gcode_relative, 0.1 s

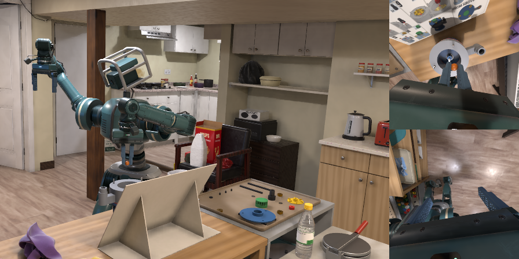R 297 -292 468, 0 0 -100, 0 -100 0, 110. L 531 336 258, 0 0 -100, 60 -80 0, 15. Base. Camera 1741 1121 652, -90 -39 -18, -40 91 5

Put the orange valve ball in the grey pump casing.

T2 G91 G1 X18.3 Y-11.7 Z-1.5 A0.1 B0.0 C0.3 S10.6
